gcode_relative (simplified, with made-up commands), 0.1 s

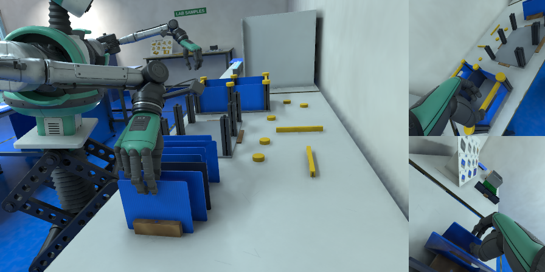R 294 -495 910, -2 -7 -100, -35 -93 7, 15, tips 15 32 124, 23 62 125, 6 62 125, -10 40 66, -21 39 60. L 501 431 1009, 0 -1 -100, -70 71 0, 26, tips 15 -26 124, 23 -67 126, 6 -67 125, -10 -40 66, -21 -39 59. Base. Camera 344 -993 1184, 11 93 -35, 98 -16 -10

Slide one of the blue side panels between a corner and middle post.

T1 G91 G1 X0.0 Y0.0 Z0.0 A0.0 B0.0 C0.0 S11.8
T1 M100 (thumb) -0.1 3.1 0.6
T1 M100 (index) 0.0 -3.2 -0.1
T1 M100 (middle) 0.0 -3.3 0.6
T2 G91 G1 X0.0 Y0.0 Z0.0 A0.0 B0.0 C0.0 S25.9
